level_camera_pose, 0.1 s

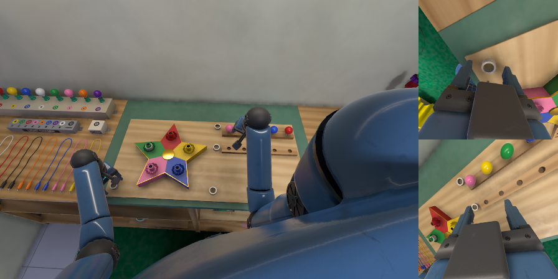R 144 657 474, -2 91 40, 90 20 -39, 72. L -423 799 305, 0 100 0, 58 0 82, 70. Base. Camera 1617, 0 83 56, 100 0 0
R536664368498591540590520461072 L394700326500600500558500582070 B500500500

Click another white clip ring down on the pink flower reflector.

R536664369 L394701327500600500558500582030
